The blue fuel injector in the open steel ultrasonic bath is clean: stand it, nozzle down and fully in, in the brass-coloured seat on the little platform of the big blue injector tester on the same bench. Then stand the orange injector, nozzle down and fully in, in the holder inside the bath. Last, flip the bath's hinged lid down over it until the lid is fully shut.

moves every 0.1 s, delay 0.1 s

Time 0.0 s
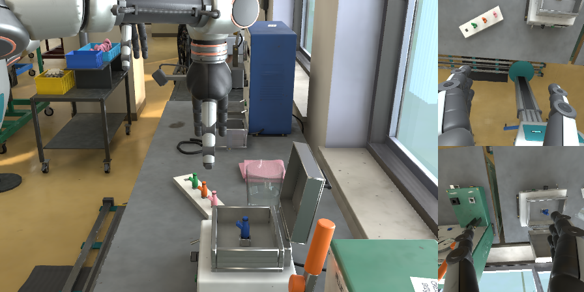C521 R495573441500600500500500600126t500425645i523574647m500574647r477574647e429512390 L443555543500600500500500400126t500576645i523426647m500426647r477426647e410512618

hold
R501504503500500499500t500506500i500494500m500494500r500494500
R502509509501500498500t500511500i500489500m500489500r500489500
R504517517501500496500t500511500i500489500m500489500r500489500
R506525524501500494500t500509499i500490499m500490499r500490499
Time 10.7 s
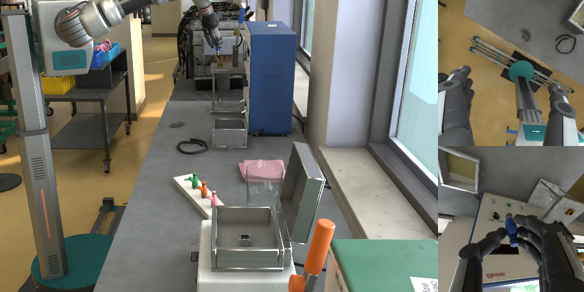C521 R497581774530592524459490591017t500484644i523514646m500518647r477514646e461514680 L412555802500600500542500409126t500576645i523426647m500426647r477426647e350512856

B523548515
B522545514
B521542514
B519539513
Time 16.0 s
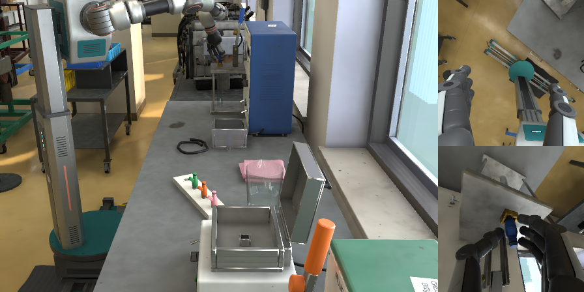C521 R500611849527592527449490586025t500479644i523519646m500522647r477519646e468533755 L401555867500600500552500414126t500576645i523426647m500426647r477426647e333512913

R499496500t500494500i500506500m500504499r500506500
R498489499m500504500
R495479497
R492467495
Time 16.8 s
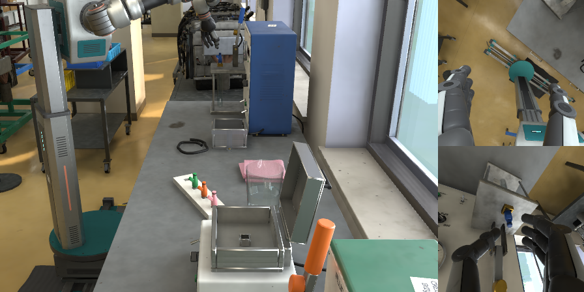C521 R491593844528592528449489586035t500473645i523526646m500526647r477526646e467521748 L401555867500600500552500414126t500576645i523426647m500426647r477426647e333512913

R470488483e495479486
R479493488
R489497493
hold
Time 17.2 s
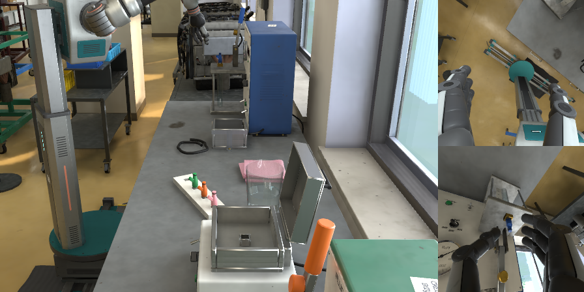C521 R479588837528592528449490586035t500473645i523526646m500526647r477526646e465511742 L400555866500600500552500414126t500576645i523426647m500426647r477426647e333513913

R500500500
hold
hold
B499498498
B496492494
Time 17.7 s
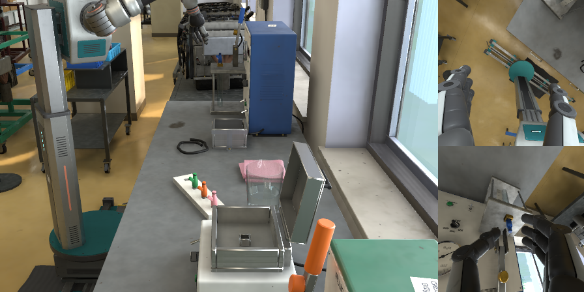C521 R479588837528592527449490586035t500473645i523526646m500526647r477526646e465510741 L401555867500600500552500414126t500576645i523426647m500426647r477426647e333513913

B491485487
R501500496 B486477480
B482469473
B479462468
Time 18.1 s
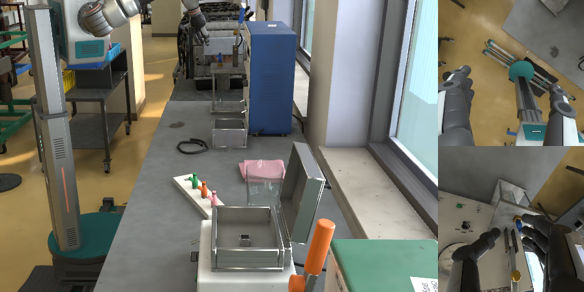C521 R481588829528592526452490587035t500473645i523526646m500526647r477526646e464510729 L404555861500600499549499413126t500576645i523426647m500426647r477426647e339513906

B477455463
B475449458
B474445455
B475441453
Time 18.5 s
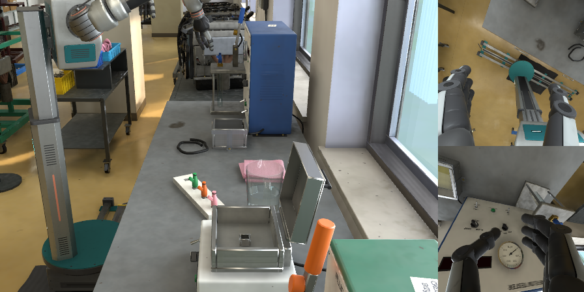C521 R488588786531592523463490592035t500473645i523526646m500526647r477526646e460510693 L415555827500600500538499408126t500576645i523426647m500426647r477426647e356513883

B477438452
B479436451
B482436451
B484438453
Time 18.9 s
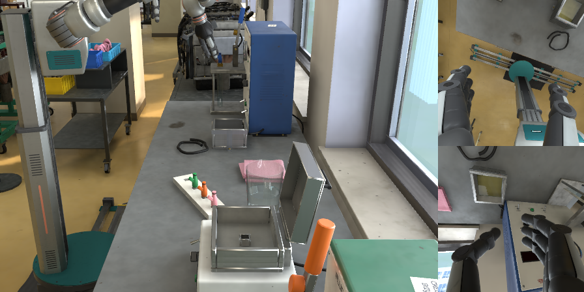C521 R494588732534592518477489597035t500473645i523526646m500526647r477526646e452510645 L428555784500600500524500403126t500576645i523426647m500426647r477426647e377512849

B487441456
B491446459
B493452464
B495459469
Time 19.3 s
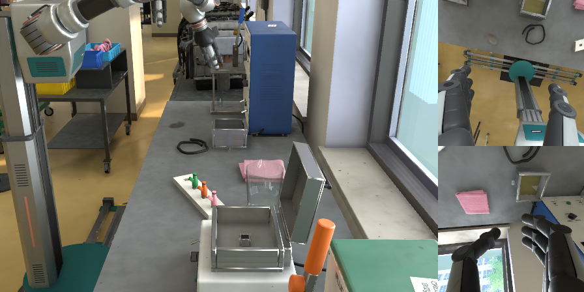C521 R496588682537592514491489599035t500473645i523526646m500526647r477526646e442510603 L438555743500600500511500401126t500576645i523426647m500426647r477426647e397512814

B498466475
B499475481
B499484487
B500493494
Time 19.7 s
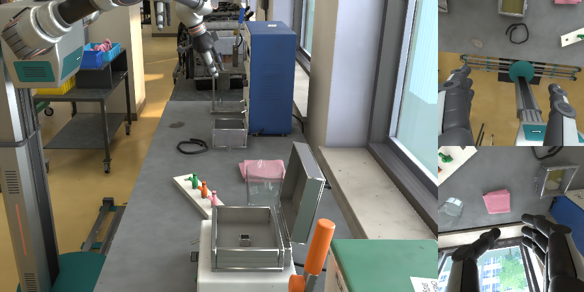C521 R496588654537592511499489599035t500473645i523526646m500526647r477526646e436510578 L443555718500600500502500400126t500576645i523426647m500426647r477426647e407512793

hold
hold
hold
hold
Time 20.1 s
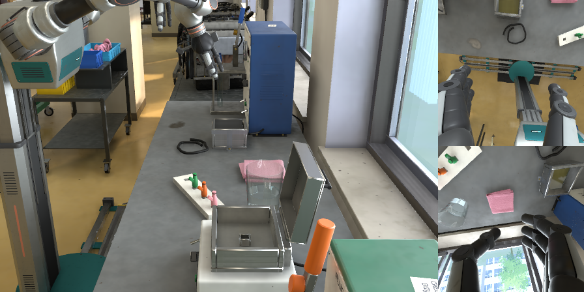C521 R495588651538592510500490599035t500473645i523526646m500526647r477526646e435510576 L443555717500600500501500400126t500576645i523426647m500426647r477426647e409512791

hold
hold
hold
hold
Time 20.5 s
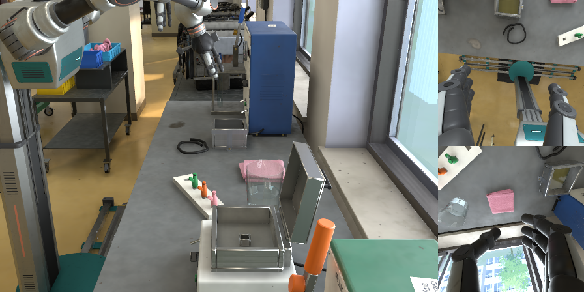C521 R495588651538592510500489599035t500473645i523526646m500526647r477526646e435510576 L443555716500600500501500400126t500576645i523426647m500426647r477426647e409513791

hold
R499506494500499500500
R497513486500497500500
R494521476500495500500
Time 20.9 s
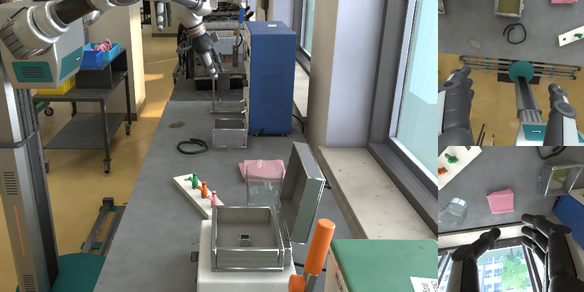C521 R495589650538592510499490599035t500473645i523526646m500526647r477526646e435511575 L443555717500600500501500400126t500576645i523426647m500426647r477426647e409513791

R492529468500494500500
R491534464500492500500
R491536462500492500500
R490536461500492500500
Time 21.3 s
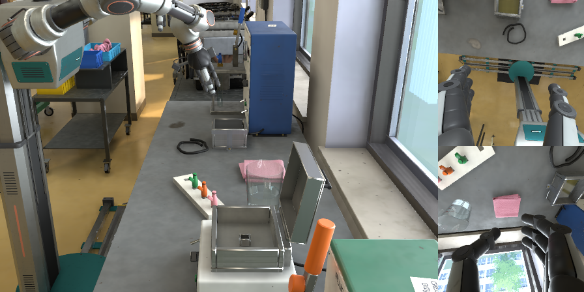C521 R492601637537592513489490599035t500473645i523526646m500526647r477526646e433516562 L443555716500600500501500400126t500576645i523426647m500426647r477426647e409513791

R490537461500492501500e489531460
R490537461500492501500
R490537460500492500500
R490537461500491500500e481534464
